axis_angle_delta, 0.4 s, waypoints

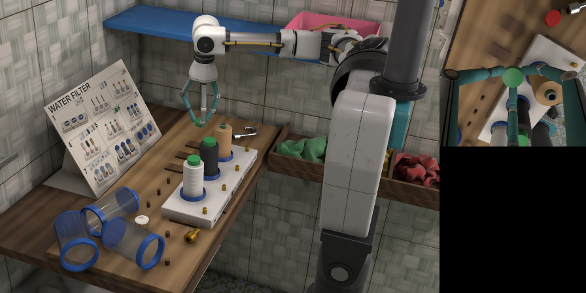R 529 -537 941, 5 -3 -100, -100 3 -5, 29, tips 0 -20 198, 17 11 199, -19 12 199. Base. Camera -25 841 1702, 29 -82 -50, -93 -36 5

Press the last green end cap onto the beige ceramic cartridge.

position: -7.4 -0.2 2.5; rotation: 0.06 0.06 1.00 9.1; gripper: 1.5; thumb: 0.0 2.4 -0.8; index: -3.1 -2.0 -1.5; middle: 3.1 -1.9 -1.4
base: 0.0 0.0 0.0
